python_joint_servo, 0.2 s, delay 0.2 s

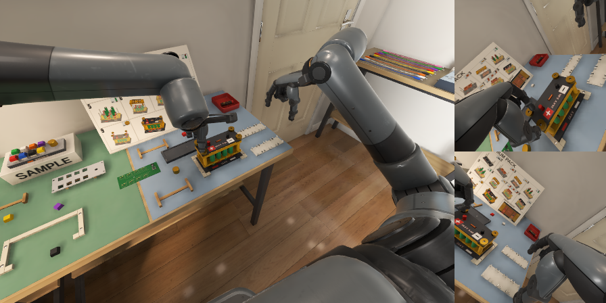R joints 9 61 16 124 64 -90 17, 514 -383 178, 1 1 -100, 99 16 1, 53, tips 17 -1 124, 28 93 126, 6 44 75, -13 40 67. L joints 112 34 -96 92 -101 59 -104, 523 -118 122, 0 0 -100, -97 23 0, 18, tips 17 -23 123, 26 -70 125, 6 -44 75, -13 -40 66. Torso joints 552. Base. Camera 124 -32 505, 63 -27 -73, -40 -92 0
right.servo_j([0.152, 1.059, 0.288, 2.165, 1.125, -1.576, 0.301])
right.gripper.move(0.053)
right.move_thumb(0.017, -0.001, 0.124)
right.move_index(0.028, 0.093, 0.126)
right.move_middle(0.006, 0.044, 0.075)
right.move_ring(-0.013, 0.040, 0.067)
left.servo_j([1.963, 0.589, -1.677, 1.602, -1.768, 1.030, -1.814])
left.gripper.move(0.018)
left.move_thumb(0.017, -0.023, 0.123)
left.move_index(0.026, -0.070, 0.125)
left.move_middle(0.006, -0.044, 0.075)
left.move_ring(-0.013, -0.040, 0.066)
torso.move(0.552)
base.move(0.000, 0.000, 0.000)

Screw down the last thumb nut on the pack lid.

right.move_index(0.028, 0.092, 0.125)
left.servo_j([1.993, 0.488, -1.696, 1.497, -1.750, 1.195, -1.584])
left.gripper.move(0.017)
left.move_thumb(0.017, -0.022, 0.123)
left.move_index(0.026, -0.069, 0.125)
left.move_middle(0.006, -0.044, 0.074)
left.move_ring(-0.013, -0.040, 0.067)
